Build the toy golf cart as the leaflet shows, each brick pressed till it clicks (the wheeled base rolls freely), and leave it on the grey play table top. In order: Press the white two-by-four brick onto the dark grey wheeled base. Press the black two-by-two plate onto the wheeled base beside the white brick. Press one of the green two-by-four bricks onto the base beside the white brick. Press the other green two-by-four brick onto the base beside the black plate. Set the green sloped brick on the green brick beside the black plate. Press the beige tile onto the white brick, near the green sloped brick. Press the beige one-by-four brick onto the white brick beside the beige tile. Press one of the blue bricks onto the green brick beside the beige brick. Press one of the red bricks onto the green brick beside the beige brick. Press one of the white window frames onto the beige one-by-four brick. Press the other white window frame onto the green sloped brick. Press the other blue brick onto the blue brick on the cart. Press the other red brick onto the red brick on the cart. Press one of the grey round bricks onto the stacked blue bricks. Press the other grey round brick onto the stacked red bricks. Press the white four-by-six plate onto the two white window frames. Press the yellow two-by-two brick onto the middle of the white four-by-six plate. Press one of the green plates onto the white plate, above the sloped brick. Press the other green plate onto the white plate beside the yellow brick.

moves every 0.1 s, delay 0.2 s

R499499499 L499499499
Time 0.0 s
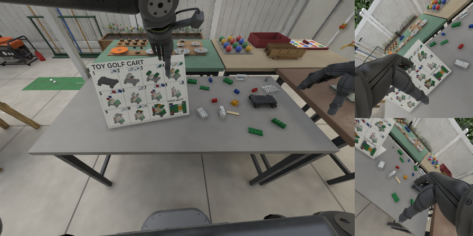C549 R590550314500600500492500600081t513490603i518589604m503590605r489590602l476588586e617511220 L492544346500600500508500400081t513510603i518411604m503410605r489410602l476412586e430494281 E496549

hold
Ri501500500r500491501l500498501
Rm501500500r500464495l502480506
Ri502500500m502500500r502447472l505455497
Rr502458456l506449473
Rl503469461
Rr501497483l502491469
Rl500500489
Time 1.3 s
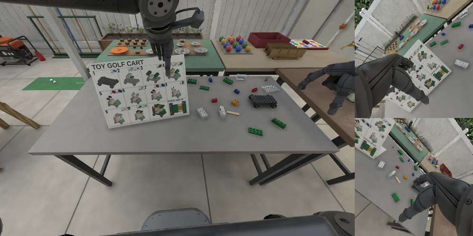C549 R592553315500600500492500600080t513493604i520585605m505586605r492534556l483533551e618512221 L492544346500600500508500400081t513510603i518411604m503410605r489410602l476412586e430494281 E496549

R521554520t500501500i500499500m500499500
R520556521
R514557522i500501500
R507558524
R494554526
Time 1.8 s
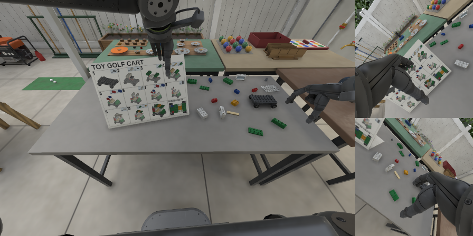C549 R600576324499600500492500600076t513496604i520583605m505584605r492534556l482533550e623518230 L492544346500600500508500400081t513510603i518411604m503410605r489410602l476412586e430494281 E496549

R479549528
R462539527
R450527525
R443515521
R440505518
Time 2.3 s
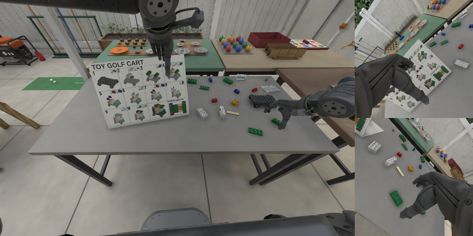C550 R592595335500600499491501600076t513495604i520583605m505584605r492534556l482533550e629539248 L492544346500600500508500400081t513510603i518411604m503410605r489410602l476412586e430494281 E496549

R437499515e476584552
R434495514e470553557
R433493513e472516558
R433493513e474489558
R435493513501498500500e474476555
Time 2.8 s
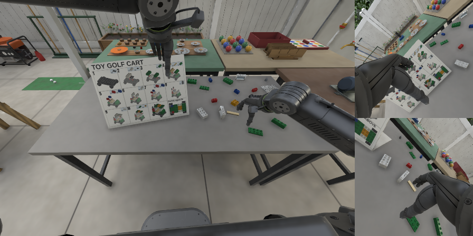C550 R566597342500600500492500600076t513495604i520583605m505584605r492534556l482533550e620571270 L492544346500600500508500400081t513510603i518411604m503410605r489410602l476412586e430494280 E496549

R437494513501496500500e471473552
R441497516500491500500e470475546
R446500521500485500500e469477540
R462507528500481501500e477484527
R480515535500478501500e484495516
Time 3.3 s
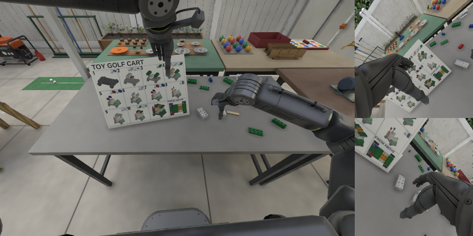C550 R539595349501600500485500599076t513495604i520583605m505584605r492534556l482533550e608561292 L493544346500600500508500400081t513510603i518411604m503410605r489410602l476412586e430494280 E496549

R501522538500481501500e492507506
R515524538501485501500e496513501
R521523532501491501500
R521518525
R515512516
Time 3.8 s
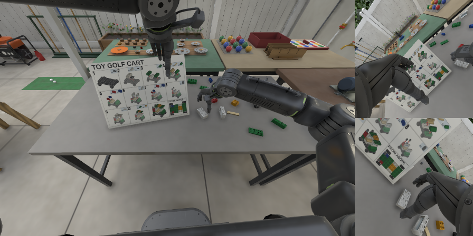C550 R535604365501600500458501591076t513495604i520583605m505584605r492534556l482533550e603562296 L493544345500600500508500400081t513510603i518411604m503410605r489410602l476412586e430494280 E496549

R508506508
R503502502
hold
hold
hold
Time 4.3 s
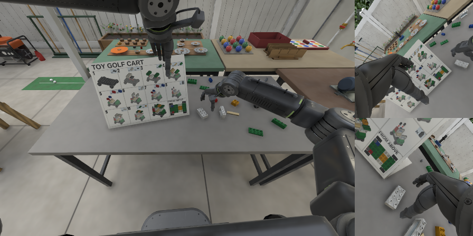C550 R539607370500600500457500590076t513495604i520583605m505584605r492534556l482533550e603563296 L493544345500600500508500400081t513510603i518411604m503410605r489410602l476412586e430494280 E496549

hold
hold
R499498498
hold
hold
R499499499
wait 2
R493509497
R488519496
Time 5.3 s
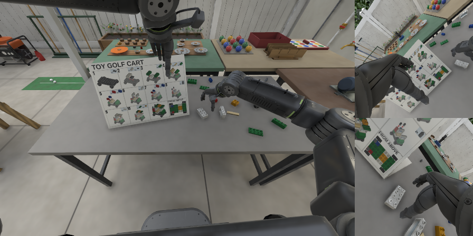C550 R539607369500600500457500590076t513495604i520583605m505584605r492534556l482533550e603563296 L493544345500600500508500400081t513510603i518411604m503410605r489410602l476412586e430494280 E496549

R485525495499500500500
R488524496
R492521497
R495519498
R498516498
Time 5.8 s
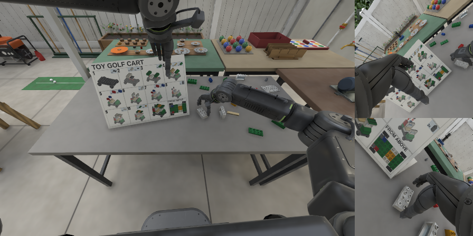C550 R534616368500600499457501591076t513495604i520583605m505584605r492534556l482533550e600567297 L493544345500600500508500400081t513510603i518411604m503410605r489410602l476412586e430494280 E496549

R499514498
hold
R499504499
hold
Rt500503500i500497500m500497500
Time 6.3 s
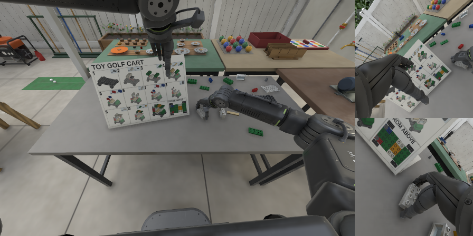C550 R534622368500600499457501590076t513495604i520583605m505584605r492534556l482533550e600570297 L493544345500600500508500400081t513510603i518411604m503410605r489410602l476412586e430494280 E496549

Rt500506500i500495500m500495500
Ri500495500m500495500
Rt500505500i500495500m500495500
Rt500505500i500495500m500495500
Rt500506500i500495500m500495500
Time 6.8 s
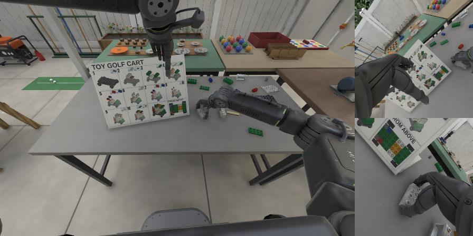C550 R534622368500600500457500591063t513502604i520577605m505577605r492534556l482533550e599570297 L493544345500600500508500400081t513510603i518411604m503410605r489410602l476412586e430494280 E496549

Rt500501500i501500500m500499500
Rt500515500i500493500m500494499r500500499l500500499
Rt501530497i499486500m500487498r500500497l500500498
Rt503540492i498480499m500481497
Rl501500498
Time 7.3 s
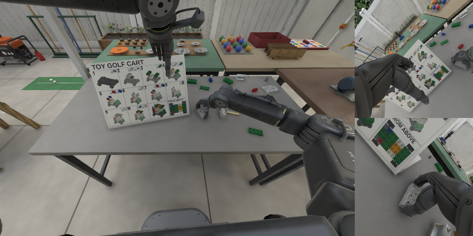C550 R534622368500600500457500591058t513505605i520575605m505575605r492534554l482533549e599570297 L493544345500600500508500400081t513510603i518411604m503410605r489410602l476412586e430494280 E496549

Rt503539491i498479498m499480496r500500498l501500498
Rr500500498
Rr500500498l500500498
hold
Rr500500498l500500498
R499497499
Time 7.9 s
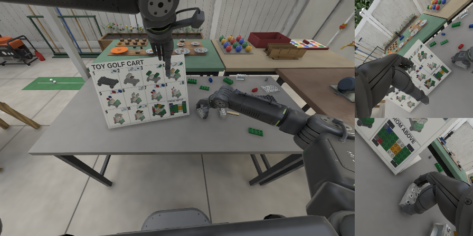C550 R534622368500600500457500591058t513505605i519575605m504575605r492534550l482533545e600570297 L493544345500600500508500400081t513510603i518411604m503410605r489410602l476412586e430494280 E496549

R499489498
R499479498r500501498l500501499
R499473498e503487502
R499473499
R499481499
hold
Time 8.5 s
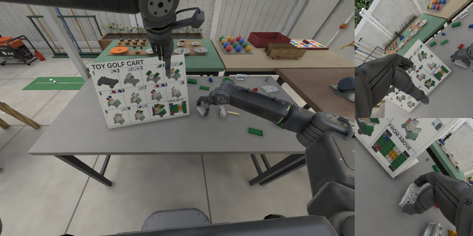C550 R534614368500600500457500591058t513505605i519575605m504575605r492534548l482534544e600566297 L493544345500600500508500400081t513510603i518411604m503410605r489410602l476412586e430494280 E496549

hold
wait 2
R499496499e499497500 L499496498e500497501
R499490499e499491500 L499491498e500491501
R499482499e499483500 L499483499e500484501
R500475499e499478501 L499476499e500479501
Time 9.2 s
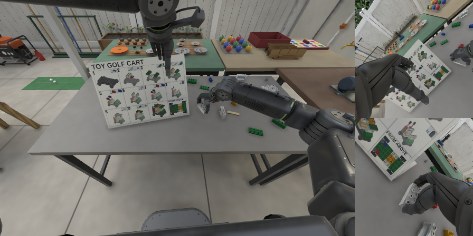C550 R534611368500600500457500591058t513505605i519575605m504575605r492534548l482534544e601564297 L493544345500600500508500400081t513510603i518411604m503410605r489410602l476412586e430493280 E496549

R500469499e500474501 L499470499e501476501
R500469499e500473501 L499469498e501475501
R499471499e499474501 L499471498e500475501
R499473499e499474501 L499473499e500475501
R499473499e499475501 L499474499e501475502
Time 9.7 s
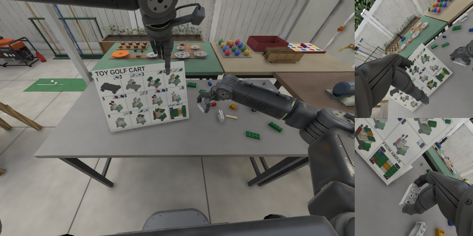C550 R534610368500600500457500591058t513505605i519575605m504575605r492534548l482534544e601564297 L493543345500600500508500400081t513510603i518411604m503410605r489410602l476412586e430494280 E496549

R499473499t502538491r499501499l500501499e499474501 L499474499e501475501
R499473499e499475501 L499474499e501476501
R499475499e499476501 L499475498e500477501
R500476499e499477500 L499475499e500477502
R500475499e499476500 L499474499e500476502
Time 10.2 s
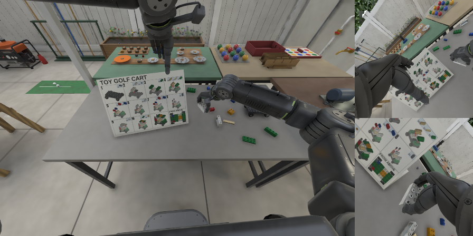C550 R534609368500600500457500591058t513505605i519575605m504575605r491535547l482535543e601563297 L492542345500600500508500400081t513510603i518411604m503410605r489410602l476412586e430493280 E496549

R499474499e499475500 L499474499e501475502
R499473499e499474501 L499474498e501475501
R499474499e499475501 L499475498e501476501
R499476499e499476500 L499477498e500477502
R499480499e499478500 L499481499e500477503
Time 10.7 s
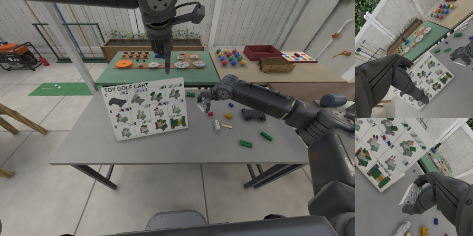C550 R534610368500600500457500591058t513505605i519575605m504575605r491535547l482535543e601563297 L492543345500600500508500400081t513510603i518411604m503410605r489410602l476412586e430493280 E496549

R499487499e499484500 L499487499e500483503
hold
hold
hold
hold
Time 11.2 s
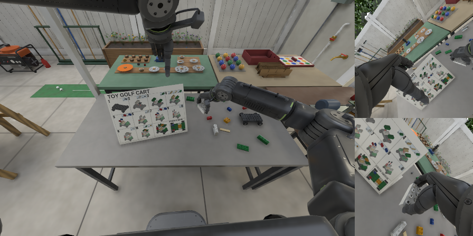C550 R534612368500600500457500590058t513505605i519575605m504575605r491535547l482535543e600565297 L492545345500600500508500400081t513510603i518411604m503410605r489410602l476412586e430494280 E496549

hold
B501500500
Rt501538491m501480497r500501500 B506498499
B514495498
B522492497
B529490497
R501501501 B536488496
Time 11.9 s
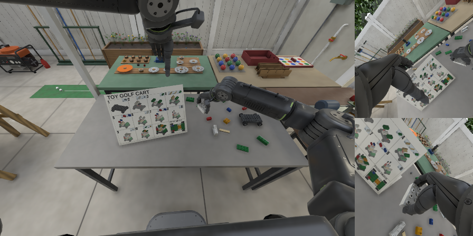C549 R534611369500600500457500591058t511505605i520575605m506576605r491536547l482535543e601565300 L492544346500600500508500400081t513510603i518411604m503410605r489410602l476412586e431495284 E496549

B542486495
B546485494
Rt504538491i499479498 B550483494
L500499498 B553482493
B555481493
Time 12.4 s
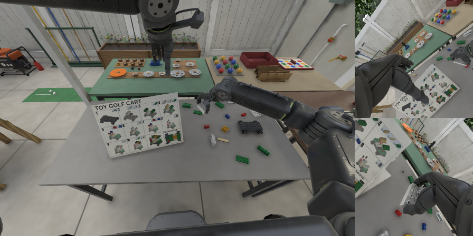C550 R534612368500600500458500591058t511505605i520575605m506576605r491536547l482535543e601565300 L492545346500600500508500400081t513510603i518411604m503410605r489410602l476412586e431494284 E496549

B556481493
Rt505538491 B555481493
B553482493
B551483494
B547485494
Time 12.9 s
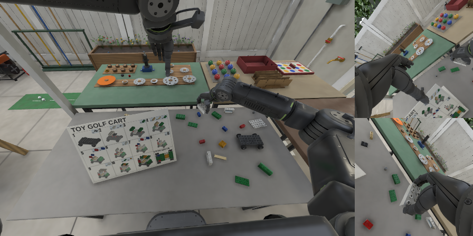C550 R534612367500600499458501591058t512505605i521575605m506575605r491536547l482535543e601565296 L493545345500600500508500400081t513510603i518411604m503410605r489410602l476412586e430494280 E496549

B542486495
B537488495
Rt505538491m499480496 B531490496
B523492497
B515495498
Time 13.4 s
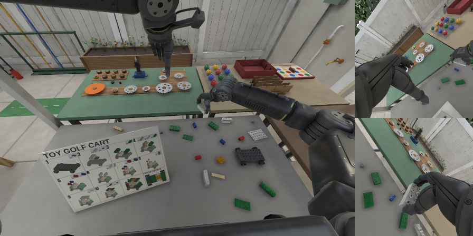C550 R534612367500600499457501591058t513505605i521575605m506575605r491536547l482535543e601565298 L492545345500600500508500400081t513510603i518411604m503410605r489410602l476412586e430494281 E496549

B507497499
hold
hold
hold
hold
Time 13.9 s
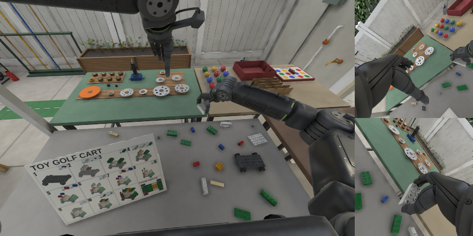C550 R534612367500600500457500591058t515505605i520575605m506575605r491536547l482535543e601565297 L492544345500600500508500400081t513510603i518411604m503410605r489410602l476412586e430494280 E496549

hold
Rt501539491
hold
hold
R512497487500502500500
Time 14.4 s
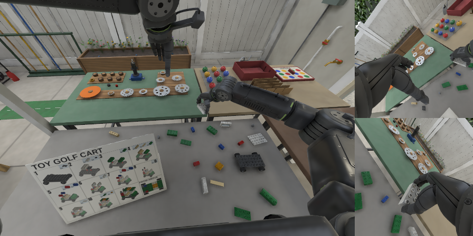C550 R534612368500600499457501590058t514505605i520575605m506575605r491536547l482535543e601565297 L493545345500600500508500400081t513510603i518411604m503410605r489410602l476412586e430494280 E496549

R525496475500504500500
R539495463500506500500
R545496457500507500500
R548500454500508500500
R548506454499508500500
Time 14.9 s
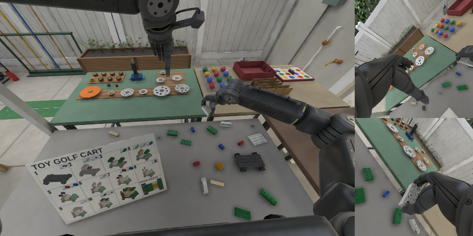C550 R543611359500600500462500592058t514505605i520575605m506575605r491536547l482535543e611563287 L493544345500600500508500400081t513510603i518411604m503410605r489410602l476412586e430494280 E496549

R547513455499508500500
R546519456499508500500
R544527457499508499500
R542532459499508499500
R539538462499508500500
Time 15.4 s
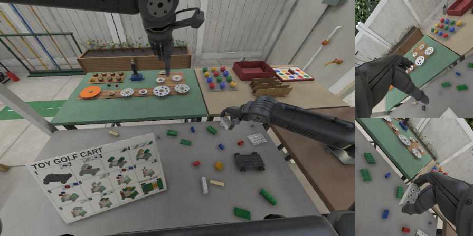C550 R564616341500600500473500596057t514505605i520575605m506575605r491536547l482535543e625559265 L492544345500600500508500400081t513510603i518411604m503410605r489410602l476412586e430494280 E496549

R536542465499507500500
R534546467499507500500
R533547468500507499500
R531544469500507499500
R527540472500506500500
